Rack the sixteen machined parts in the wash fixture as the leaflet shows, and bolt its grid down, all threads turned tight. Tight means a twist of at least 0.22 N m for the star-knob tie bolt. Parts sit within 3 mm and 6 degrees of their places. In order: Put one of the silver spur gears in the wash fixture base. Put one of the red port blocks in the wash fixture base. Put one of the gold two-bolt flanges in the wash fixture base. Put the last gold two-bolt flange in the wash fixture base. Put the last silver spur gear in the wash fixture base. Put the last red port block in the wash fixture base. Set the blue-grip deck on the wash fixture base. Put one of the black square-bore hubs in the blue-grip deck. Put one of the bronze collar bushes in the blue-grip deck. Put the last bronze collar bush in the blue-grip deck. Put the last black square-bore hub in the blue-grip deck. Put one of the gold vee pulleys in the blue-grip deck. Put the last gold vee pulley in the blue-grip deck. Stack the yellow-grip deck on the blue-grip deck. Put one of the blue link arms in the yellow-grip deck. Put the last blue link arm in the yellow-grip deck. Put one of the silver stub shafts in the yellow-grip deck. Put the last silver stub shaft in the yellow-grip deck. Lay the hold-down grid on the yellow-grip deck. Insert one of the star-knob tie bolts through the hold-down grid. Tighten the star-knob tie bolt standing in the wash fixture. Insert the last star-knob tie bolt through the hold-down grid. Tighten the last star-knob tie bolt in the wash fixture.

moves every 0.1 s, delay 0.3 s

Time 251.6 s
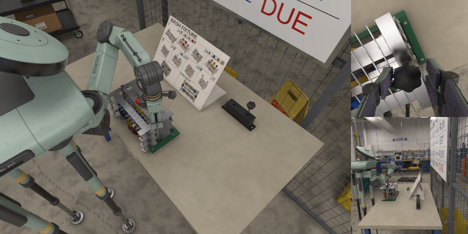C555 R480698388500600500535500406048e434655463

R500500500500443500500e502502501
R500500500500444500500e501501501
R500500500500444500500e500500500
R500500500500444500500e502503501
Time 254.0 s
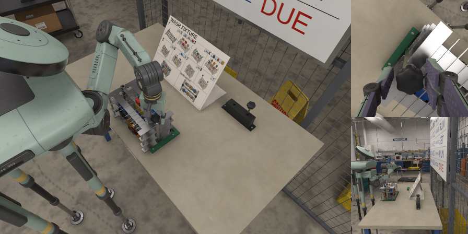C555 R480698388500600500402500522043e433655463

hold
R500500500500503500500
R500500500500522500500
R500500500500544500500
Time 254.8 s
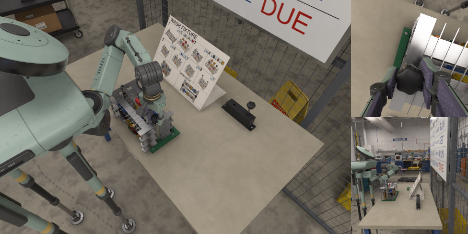C555 R480698388500600500421500562034e440662465

R502500499500558500500e502501500
R502500498500558500500e501500501
R502500498500558500500e500498500
R502500497499559500500e500499500
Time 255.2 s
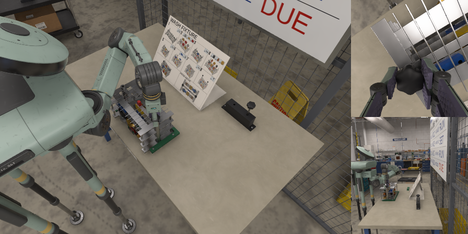C555 R479698388500600500497500600034e443665466

R502500497499559500500e501500500
R502500497499559500500e502500500
R502500496499558500500e501499500
R501500496499559500500e500498499
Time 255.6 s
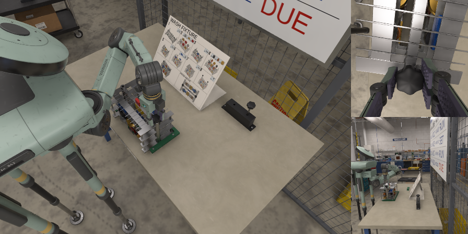C555 R480698389499600501575500566034e443666466

R501500496499557500500e501500500
R500500496499557500500e502501500
R500500496499557500500e502501500
R500500496499559500500e502501499
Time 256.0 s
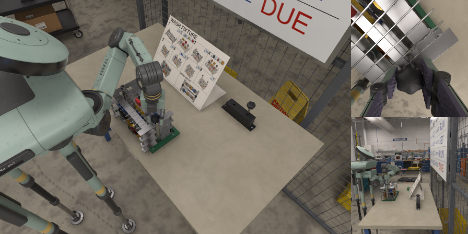C555 R480699389500600501599500484033e443665466

R499500496499558501500e502501500
R499500496499558501500e499498499
R499500497499558501500e500499499
R499500497500558501500e502500500
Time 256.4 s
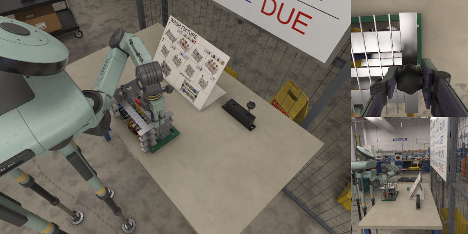C555 R480699389501600501551500414033e443666466

R498500497500558501500e503502501
R498500497500555500500e515514500
R498500498500537500500
R499500498500514501500
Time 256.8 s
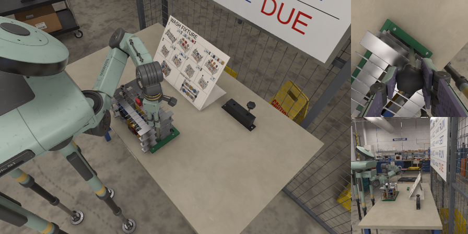C555 R480699388500600500467500405033e444666466

hold
hold
R500500500500500500500
hold
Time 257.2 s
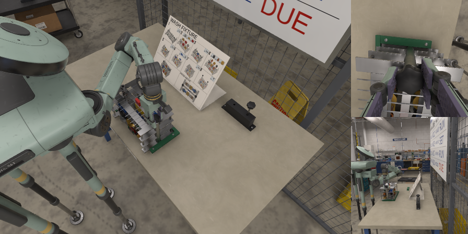C555 R480699388500600500430501428033e449671466

hold
hold
R500500500500500500514
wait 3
R500500500500499500500
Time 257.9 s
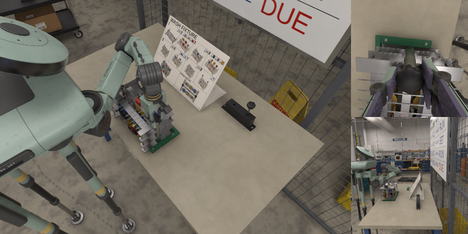C555 R480699388500600500430501429036e449671466

R499500499500482500500
R499500499499459500500e472472499
R499500499500446500500
R499500500500444500500
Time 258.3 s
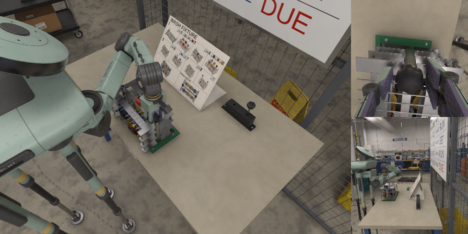C555 R480699388500600500433500426048e449671466

R500500500500443500500e477477495
R500499500500442500500e490491498
R500499500499443500500e501503501
R500500500500443499500e500502501
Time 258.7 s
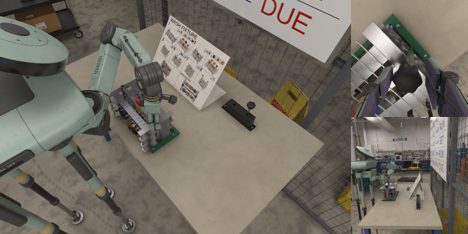C555 R480699388500600501506501400048e436658464

R500500500500444500500e500500500
R500500500500444500500e499499500
R500500500500444500500e500500500
R500500500500444500500e503503501
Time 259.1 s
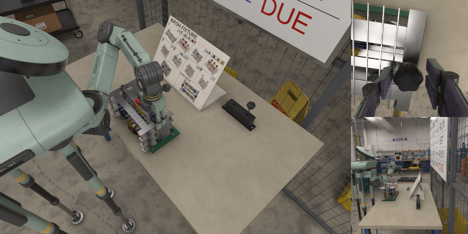C555 R480699388500600500581500442048e434656463

R500500500500444500500e501501500
R500500500500443500500e500500500
R500500500500442500500e498498499
R500500500500442500500e500500500
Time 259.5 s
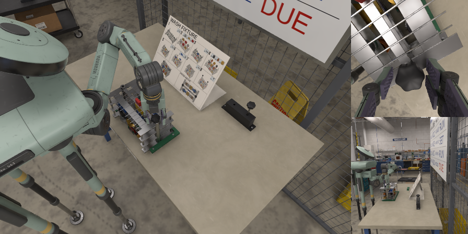C555 R480699388500600500597500523048e434656464

R500500500500444500500e502502501
R500500500499443500500e499501501
R500500500500443500500e500500500
R500500500500443500500e499498499
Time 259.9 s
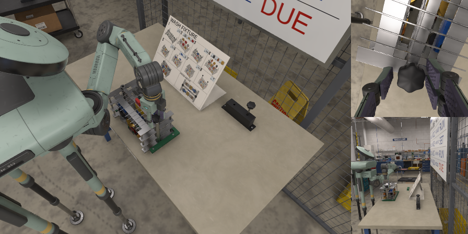C555 R480699388500600500544500590048e434656463

R501500500500444500500e500500500
R500500500500443500500e502502501
R500500500500443500500e500500500
R500500500500444500500e499499500
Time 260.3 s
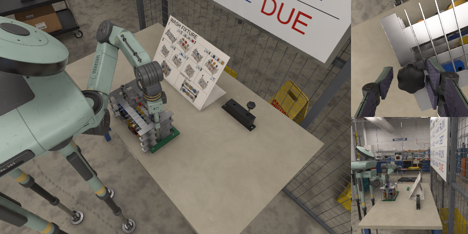C555 R480699388500600500460500591048e434655463

R500500500500460500500e499500501
R500500500500484500500
hold
hold
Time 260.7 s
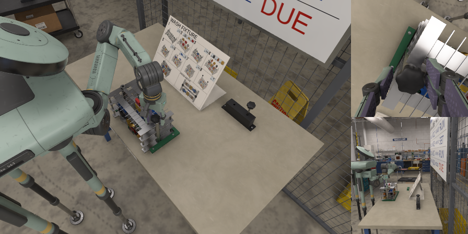C555 R480699388500600500405500531048e434655463

R500500500500501500477
hold
hold
hold
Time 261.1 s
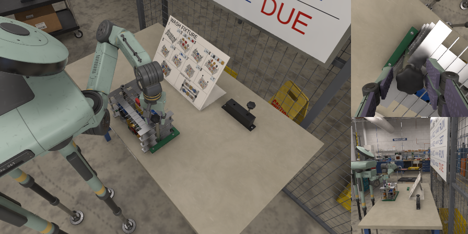C555 R480699388500600500403500524048e433655463

hold
hold
hold
hold
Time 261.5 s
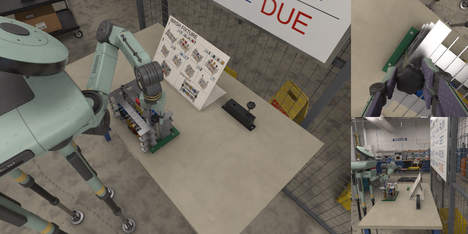C555 R480699388500600500403500525034e434655463

R500500500500507500500
R500500500499529500500
R500500500499548500500
R501500500500555500500e523524504
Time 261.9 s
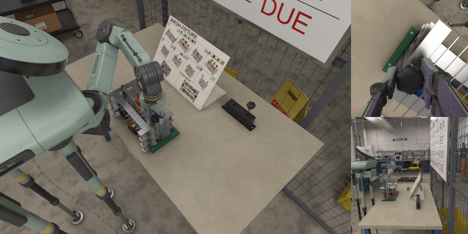C555 R480699388500600500404500526033e434655463

R501500499500556500500e509508501
R501500499500556500500e502502501
R502500499500558500500e502500500
R502500499500559500500e501500500
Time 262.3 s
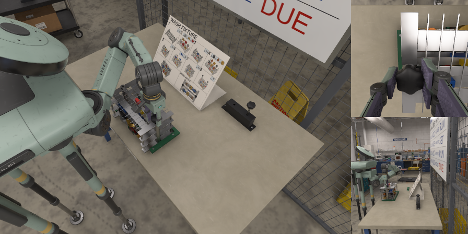C555 R480699388500600500444500583034e443665466

R502500498499558500500e498497500
R502500498499557500500e499498500
R502501497499557499500e500499499
R502501497499558500500e501501500
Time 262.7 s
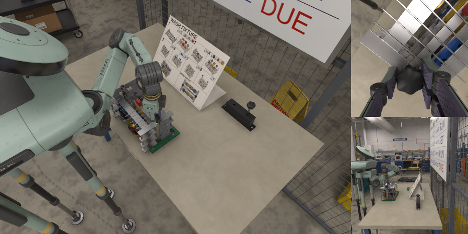C555 R479699388499600500528500596034e443666466

R502501497499557500500e500500500
R501500496499557500500e502502501
R501500496499557500500e502501500
R501500496499557500500e502501500
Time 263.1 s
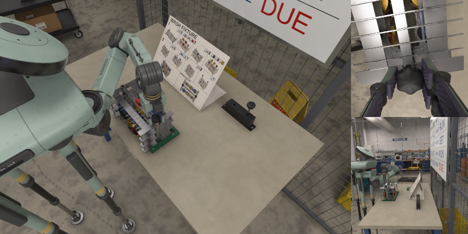C555 R480699389499600501592500540034e443665466

R500500496499558500500e500500500
R500500496499558500500e497497500
R499500496499557501500e500499500
R499500496499557501500e500499500
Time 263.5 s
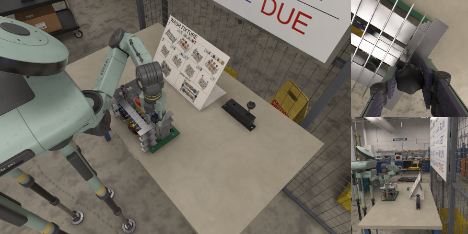C555 R480699389500600501590500456033e444666466

R499500496499559501500e502501500
R499500497499557501500e501499499
R499500497500557501500e503501500
R498500497500558500500e506505500
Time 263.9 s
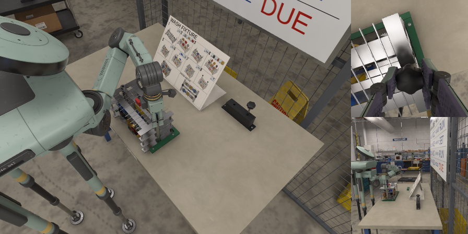C555 R480699389501600501524500403033e443666466

R498500498500551500500e513513500
R499500498500528500500
hold
hold
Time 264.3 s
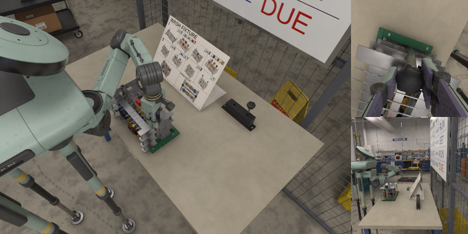C555 R480699388501600500442500418033e445667466

R500500500
hold
hold
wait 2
R500500500500500500514
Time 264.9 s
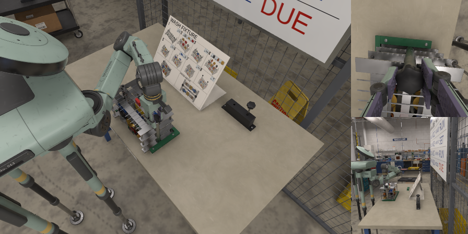C555 R480699388501600500430500429033e448671466

hold
hold
hold
hold
hold
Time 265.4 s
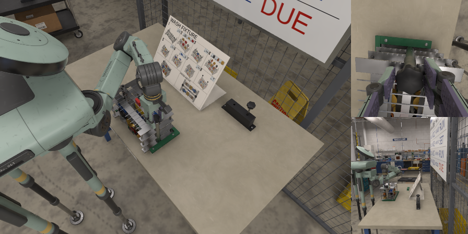C555 R480699388501600500430500429045e448671466

R499500499500487500500
R499500499500464500500e477474498
R499500499500448500500e465463496
R499500500500443500500
R500500500499444500500e481481495
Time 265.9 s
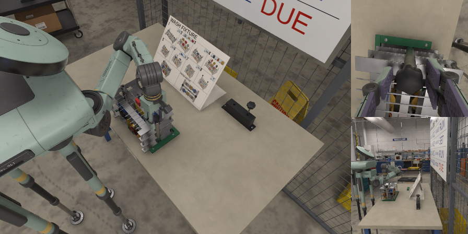C555 R480699388500600500436500423048e446669466

R501500500499442500500e495496499
R500500500500443500500e499499500
R500500500500443500500e500500500
R500500500500443500500e503504501
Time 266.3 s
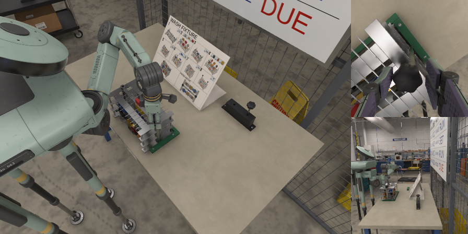C555 R480699388500600500513500401048e434656463

R500500500500444500500e501501500
R500500500500443500500e500500500
R500500500500442500500e498498500
R500500500500444500500e500500500
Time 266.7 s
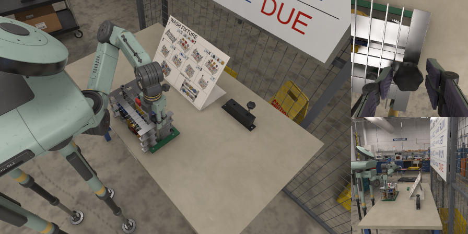C555 R480699388500600500585500447048e434656464

R500500500500443500500e499499500
R500500500500444500500e500500500
R500500500500442500500e502503501
R500500500500443500500e500501500
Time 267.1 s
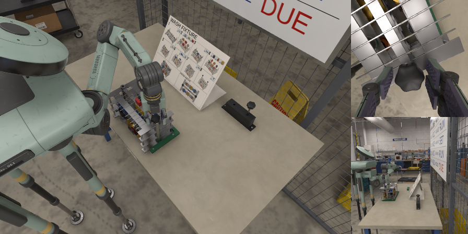C555 R480699388500600500595500531048e434656463

R500500500500443500500e500500500
R500500500500444500500e499498500
R500500500500442500500e500500500
R500500500500443500500e501502501
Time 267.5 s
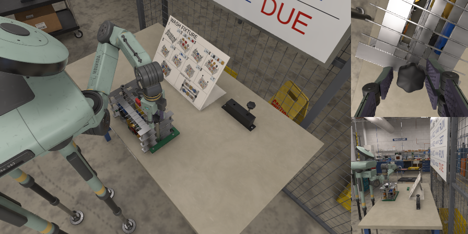C555 R480699388500600500537500593048e434656463

R500500500499443500500e500501500
R500500500500443500500e500500500
R500500500500443500500e499499499
R500500500500455500500e497497499
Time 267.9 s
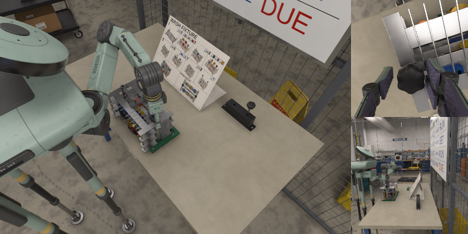C555 R480699388500600500454500589048e434656463

R500500500500479500500
hold
R500500500500500500500
hold
